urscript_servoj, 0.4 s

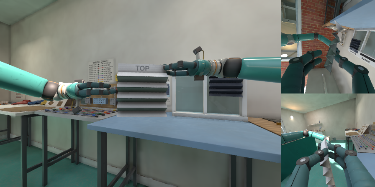R joints 77 63 -33 84 -25 56 -158, 589 -99 1078, 7 100 1, 99 -7 -8, 0, tips 0 -6 143, 12 5 146, -12 5 146. L joints 102 69 -91 74 17 72 -15, 563 111 994, -14 -99 1, 98 -14 -11, 32, tips 0 25 146, 12 -24 146, -12 -24 147. Torso joints 387. Base. Head 0 0. Camera 186 0 984, 100 0 0, 0 -100 0
servoj([1.3479, 1.1073, -0.5786, 1.4701, -0.4378, 0.9776, -2.7581]) # right
rq_move(255) # right
set_thumb([0.000, -0.006, 0.143]) # right
set_index([0.012, 0.005, 0.146]) # right
set_middle([-0.012, 0.005, 0.146]) # right
servoj([1.7849, 1.1962, -1.5891, 1.2998, 0.2896, 1.2651, -0.2700]) # left
rq_move(190) # left
set_thumb([0.000, 0.025, 0.146]) # left
set_index([0.012, -0.024, 0.146]) # left
set_middle([-0.012, -0.024, 0.147]) # left
set_torso([0.387])
set_base([0.000, 0.000, 0.0000])
set_head([-0.0015, 0.0010])

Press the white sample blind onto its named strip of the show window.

servoj([1.3506, 1.1091, -0.5778, 1.4722, -0.4376, 0.9764, -2.7557]) # right
set_thumb([0.000, 0.022, 0.125]) # right
set_index([0.012, -0.021, 0.130]) # right
set_middle([-0.012, -0.020, 0.131]) # right
servoj([1.7579, 1.1937, -1.6199, 1.3135, 0.3156, 1.2602, -0.3285]) # left
rq_move(191) # left
set_torso([0.386])
